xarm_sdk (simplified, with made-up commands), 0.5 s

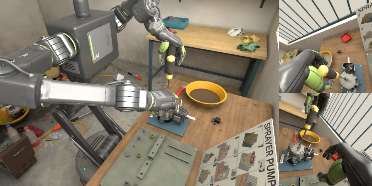R 478 -173 1043, 3 35 -94, 54 78 31, 46, tips 15 16 124, 23 77 125, 6 77 125, -10 40 66, -22 39 59. L 439 0 1141, 0 1 -100, -86 -51 0, 46, tips 15 -16 124, 21 -77 125, 4 -77 125, -13 -78 121, -27 -80 110. Base. Camera 627 -635 1476, -37 71 -60, 89 45 -2
right.set_servo_cartesian([478.5, -172.6, 1043.2, 161.8, -9.7, 148.4])
right.set_gripper_position(405)
right.move_thumb(14.6, 16.3, 124.1)
right.move_index(23.4, 76.7, 125.1)
right.move_middle(5.9, 77.5, 125.3)
right.move_ring(-9.7, 40.2, 65.9)
right.move_little(-21.7, 39.5, 59.1)
left.set_servo_cartesian([439.3, 0.5, 1141.5, -179.8, 0.5, -59.2])
left.set_gripper_position(409)
left.move_thumb(15.3, -16.1, 124.0)
left.move_index(21.1, -77.5, 125.4)
left.move_middle(3.7, -77.2, 125.0)
left.move_ring(-12.7, -77.7, 121.2)
left.move_little(-27.3, -80.1, 109.7)
base.move(0.0, 0.0, 0.0)

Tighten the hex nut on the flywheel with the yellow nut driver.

right.set_servo_cartesian([479.4, -172.0, 1042.8, 161.7, -9.7, 148.5])
right.set_gripper_position(408)
right.move_index(24.1, 76.7, 125.8)
right.move_ring(-9.8, 40.5, 65.3)
right.move_little(-21.6, 39.5, 59.2)
left.set_servo_cartesian([440.7, 0.8, 1141.5, -179.7, 0.3, -6.3])
left.move_thumb(15.4, -15.7, 123.9)
left.move_index(21.2, -77.8, 125.3)
left.move_middle(3.7, -77.1, 125.0)
left.move_ring(-12.7, -77.2, 121.2)
left.move_little(-27.3, -80.3, 109.7)
